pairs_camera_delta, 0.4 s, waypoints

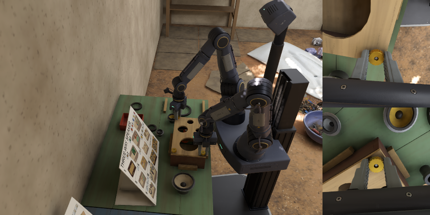R 96 51 1719, 0 79 61, 57 -50 65, 24. L 213 227 1498, 0 79 61, 100 0 1, 24. Base. Camera 1209, 1 -79 -61

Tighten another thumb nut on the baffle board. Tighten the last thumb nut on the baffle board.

R: position x=+0 y=+0 z=+0 rotation rx=-0.1 ry=+38.3 rz=+29.8 grip=-24 | L: position x=+0 y=+0 z=+0 rotation rx=+0.4 ry=+22.3 rz=+17.2 grip=-24
